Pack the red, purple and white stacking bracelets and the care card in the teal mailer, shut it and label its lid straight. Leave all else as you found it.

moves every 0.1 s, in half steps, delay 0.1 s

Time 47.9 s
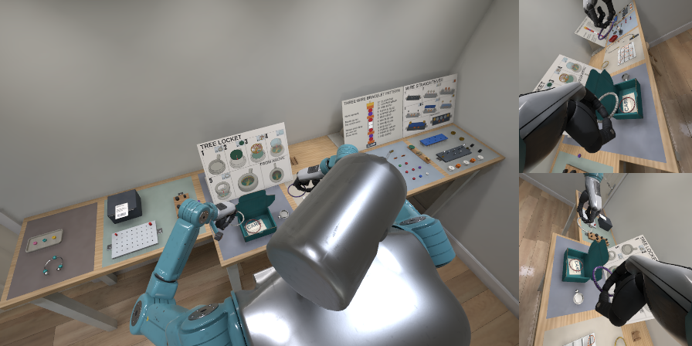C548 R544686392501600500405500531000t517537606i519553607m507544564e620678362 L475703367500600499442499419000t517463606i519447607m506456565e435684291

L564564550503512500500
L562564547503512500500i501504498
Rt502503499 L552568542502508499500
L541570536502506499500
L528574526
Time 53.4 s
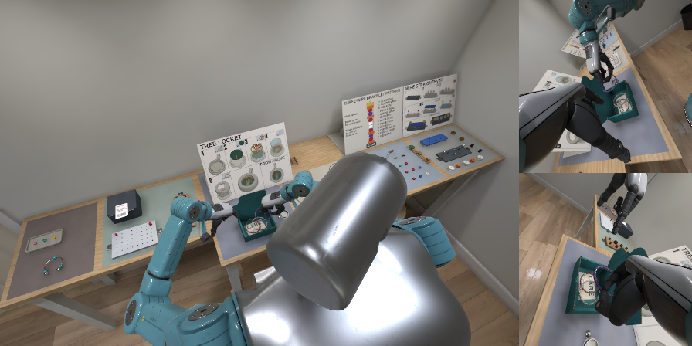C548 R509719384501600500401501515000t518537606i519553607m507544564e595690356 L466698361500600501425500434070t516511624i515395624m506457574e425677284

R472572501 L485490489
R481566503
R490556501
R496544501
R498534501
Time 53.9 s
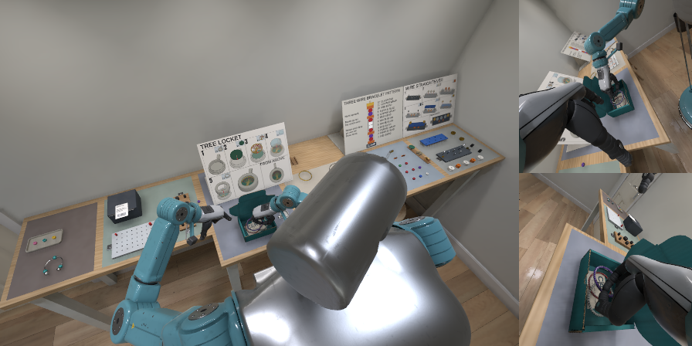C548 R503736383501600500401501513000t518537606i519553607m507544564e591693352 L462695358500600500424500435072t515513623i515395624m506457574e423676283

R500520500
hold
hold
hold
Rt499502499i500498499
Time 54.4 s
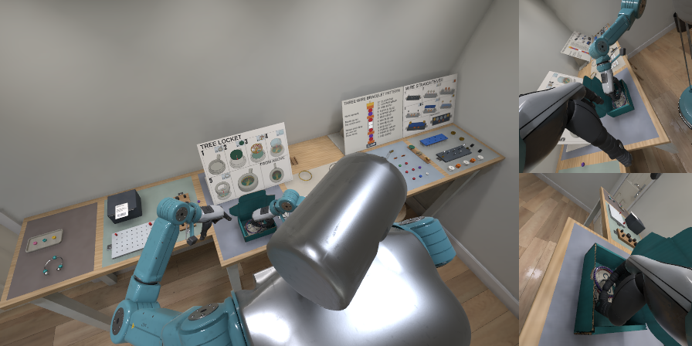C548 R503739384500600500401500513000t518537606i519553607m507544564e591693352 L462695358500600500424500435072t515513623i515395624m506457574e424676283

Rt500499500i500499500
Ri500501500
Rt501498500i500502500
Rt501498500i500503500
Rt500497500i499503500
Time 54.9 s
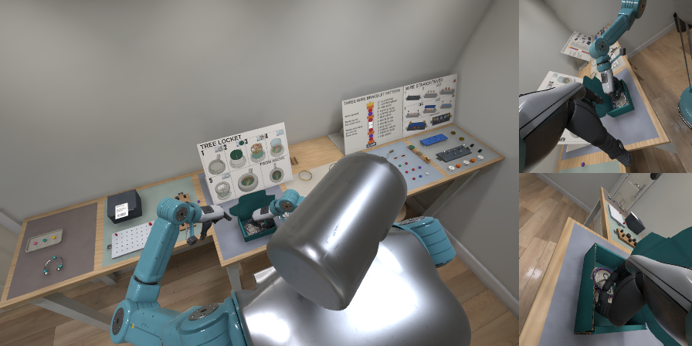C548 R503739384500600500401500513000t518535606i519554608m507544564e591693352 L462695358500600500424500435072t515513623i515395624m506457574e424676283

Rt500494500i499508500m500499504
Rt499496500i499508500m500500506
Rm500500506
Rm499500506
hold
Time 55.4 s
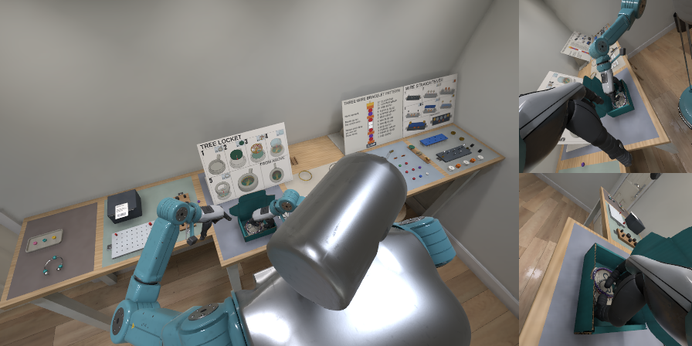C548 R503739384500600500401500513008t518530606i518563608m507544570e591693352 L462695358500600500424500435072t515513623i515395624m506457574e424676283

hold
R500482500
R501462502
R501434502
R500422500m500500501
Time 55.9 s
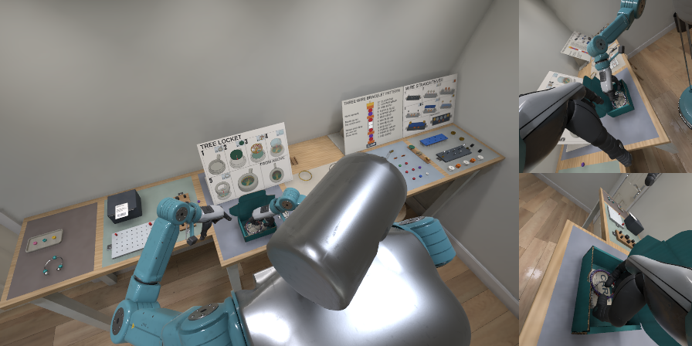C548 R503734384500600500401500513008t518530606i518564608m506543573e592692353 L462695358500600500424500435072t515513623i515395624m506457574e424676283

R500442500
hold
hold
hold
R518468503498496501500t499494500i499506500
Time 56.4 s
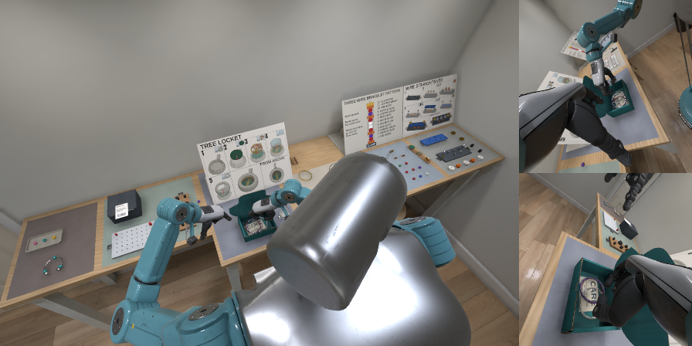C548 R503724384500600500401500514008t518530606i518564608m506543574e591691356 L462695358500600500424500435072t515513623i515395624m506457574e424676283

R539436506498494501500t499490501i499511500
R562430507500494500500t498485504i498515503
R575444507500492500500t497485510i498516511e555486511
R582452509499490498500t498485515i498516517
R583454510499490498500t502483513i499517512
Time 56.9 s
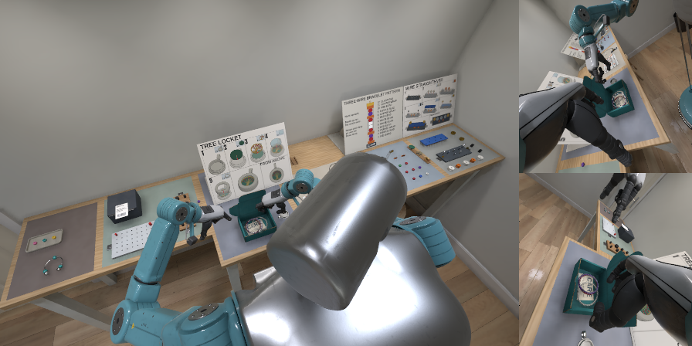C548 R516710385499600500400499508036t515513614i515584616m506543574e604687359 L462695358500600500424500435072t515513623i515395624m506457574e423676283

R583454510499492498500t501482507i500513505
R580454510500492500500t501484501i501510500
R573456508500492500500t500490499i501508498
R565462507497492500500t499495499
R546474505i500503499
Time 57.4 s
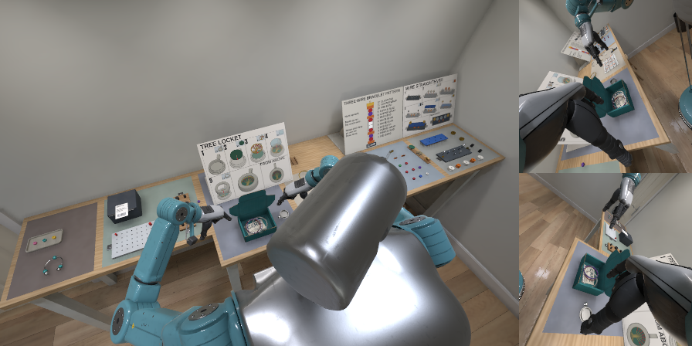C548 R537698388499600501400499500069t516490623i515603624m506543574e619679361 L462695358500600500424500435072t515513623i515395624m506457574e423676283

R527486503t499499500
R511494501500498500500t500499500
hold
hold
hold
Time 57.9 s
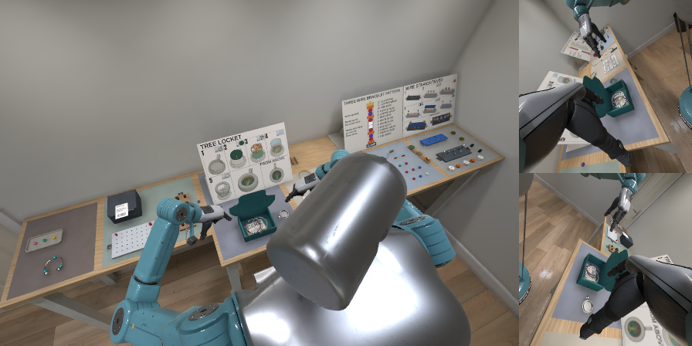C548 R542695388499600500400499498072t515488623i515606623m506543574e622678361 L462695358500600500424500435072t515513623i515395624m506457574e423676283

Lm500500501
Li502499500m499500508
Li504499500m498494527
Li505499500m498462546
Li504499500m496440540
Lm499452521
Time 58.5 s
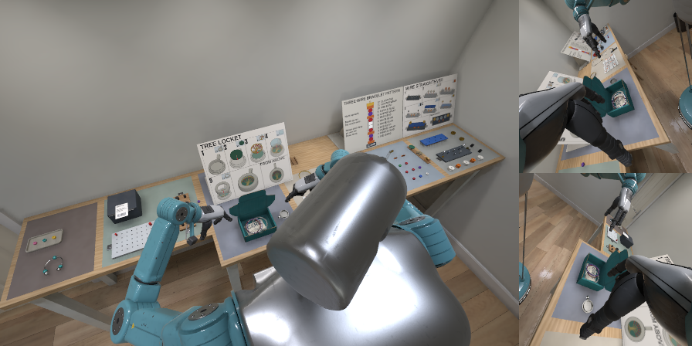C548 R542696388499600500400499498072t515488623i515606623m506543574e622678361 L462695358500600500424500435088t516513623i520396625m502424622e423676283

Lm502472503
Lm502489499
hold
hold
Ri501500500m500500504 Lm500499500
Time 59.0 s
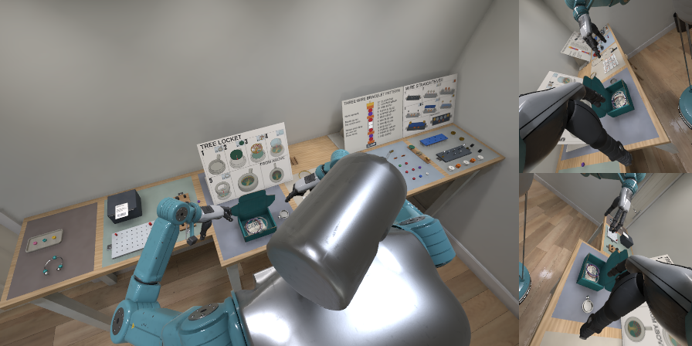C548 R542695388499600500400499498072t515488623i515606623m506543574e622678361 L462695358500600500424500435096t515512623i521394624m504394625e423676283

Ri503500500m499503520
Ri505500501m498525542
Ri505500501m499549543
Rm499557527
Rm500534510
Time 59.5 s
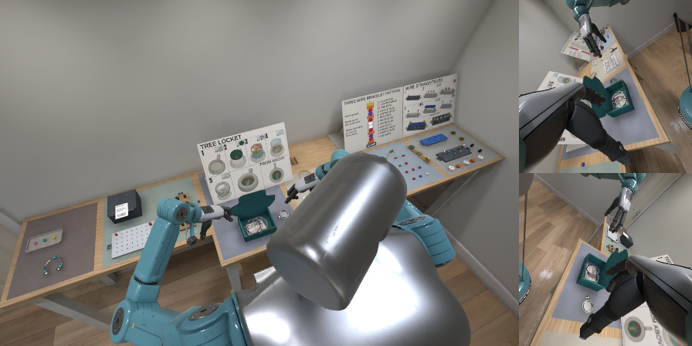C548 R542696388499600500400499498094t515488623i521606624m504587625e622678361 L462695358500600500424500435096t515512623i521394624m504394625e423676283

Rm500519501
hold
R498500501502498499500t500503501i500498501m500499499 L500500503500504500500t500492501i500503501m500504500
R487502509504482499500t500508501i500492501m500490499 L505502515503520503500t500487501i500508501m500509500
R473502515509464498500t500511501i500489501m500489499 L511502528505536506500t500484501i500511501m500513500
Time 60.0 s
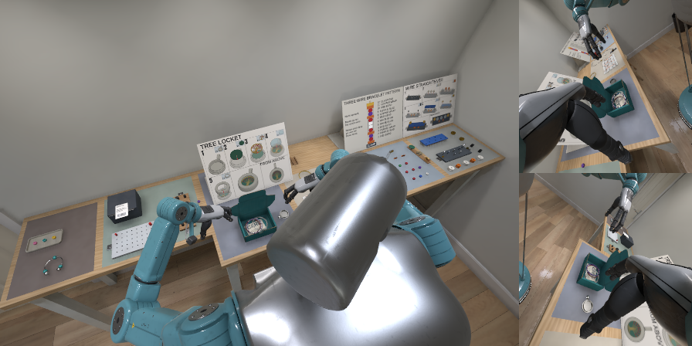C548 R541696389500600501400500493095t515491624i521602625m504600625e621678362 L463695359499600501420499440092t516505624i521398625m504398625e424676285

R466502519510454496500t500512500i500488500m500488500 L514502535507546508500t500487500i500512500m500513500
R465502517510452496500t500512500i500489500m500488500 L516502537505548509500t499487500i500511500m500513500
R466502516510452496500t500512500i500489500m500488500 L514502535506546510500t499487500i500511500m500512500
R468500518511454498500t500514500i500489500m500488500 L514502535508546509500t500486500i500512500m500512500
R468502518511454498500t500512500i500489500m500488500 L514502535507548508500t500489500i500511500m500512500
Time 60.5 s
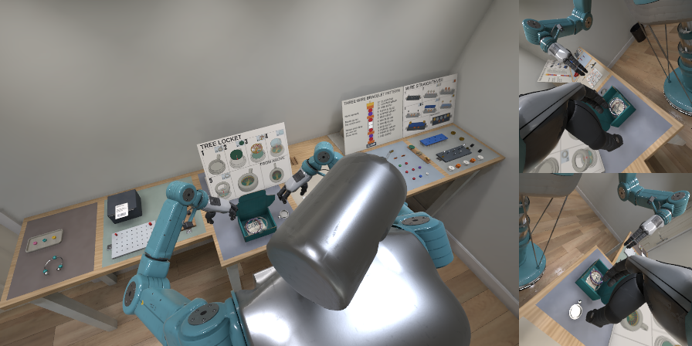C548 R532696394500599511412505453056t515511624i521583626m504581625e608674371 L466696369493599508403495477051t515484624i521417626m504419625e428672300

R468502518510454496500t500511500i500488500m500488500 L514502535507548508500t500492500i500512500m500512500
R468502518510454496500t500509500i500493500m500495500 L514502535508546509500t500499500i500502500m500501500
R466502519511454498500t500502500i500494500m500496500 L513502534508546509500t501488497i500509498m500503499
R466504516511454498500t500503500 L513502534506546510500t500498500i500504500m500503500
R466504516510456496500t500501500m500499500 L514504535505544509500t501493499i500507499m500504500
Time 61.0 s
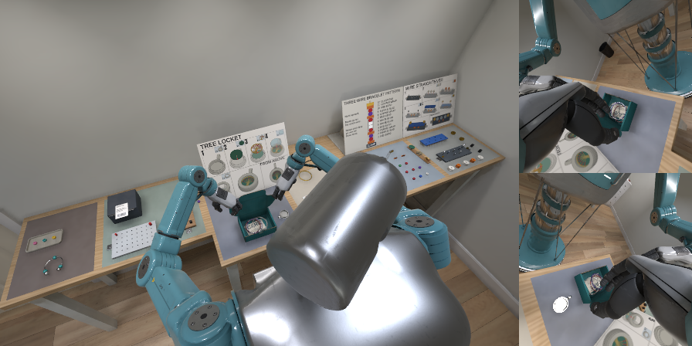C548 R523697399496598519440513421034t515521624i521570626m504570625e594668377 L470697378491598517403487520027t515472623i521431625m504429625e434666314

R466508516509458498500t500509498i500493498m500497499 L516508534507540508500t500504502i500499501m500500501
R466512516509464498500t500501500i500499500m500499500 L516514534507536508500t500497500i500503500m500501500
R468524512507474499500t500500501i500501500 L516524531505528506500t500504500i500499500
R469532511506482500500t500498501m500501501 L519532528503518503500t500503500i500499500m500501500
R476540505 L516540521501508502500
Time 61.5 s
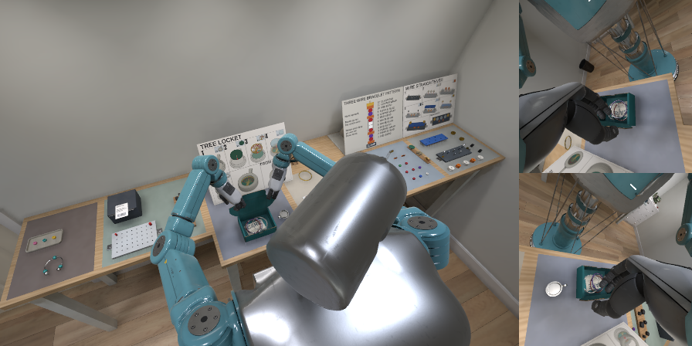C548 R514702403492597524465519408030t515524625i521569625m504569625e581664379 L474702387491597524413481546028t515474624i521432625m504431625e443662324

R483540504 L512538514
R490536501 L508536506e504502502
R493528498 L505530503e500498500
R497520497 L501520502e499500498
R500512500 L503512500
